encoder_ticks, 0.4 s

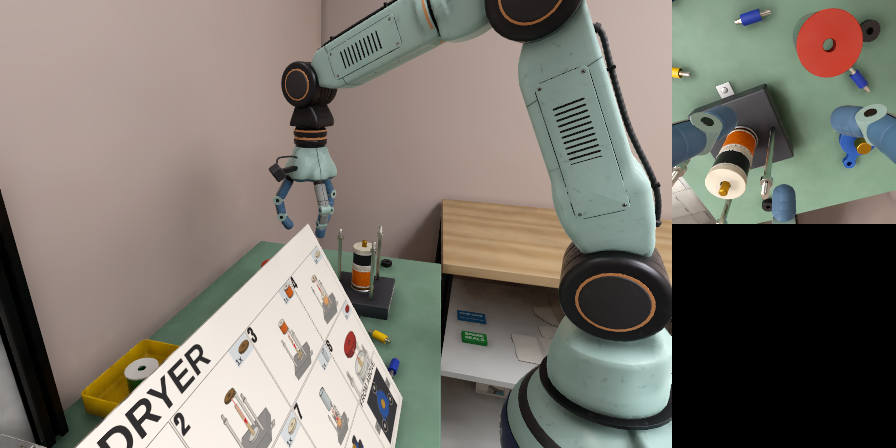R joints 16 9 96 3 66 33, 430 -122 190, -1 0 -100, 65 -76 0, 70, tips 0 -43 147, 37 22 147, -37 21 147. Torso joints 223. Base. Camera 203 543 448, 24 -91 -35, -96 -27 3
2230,2148,3141,2077,2802,2418,70,0,-43,147,37,22,147,-37,21,147,223,0,0,2048

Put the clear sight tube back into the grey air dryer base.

2163,2234,3075,2069,2773,1977,70,0,-43,147,37,22,147,-37,22,147,223,0,0,2048
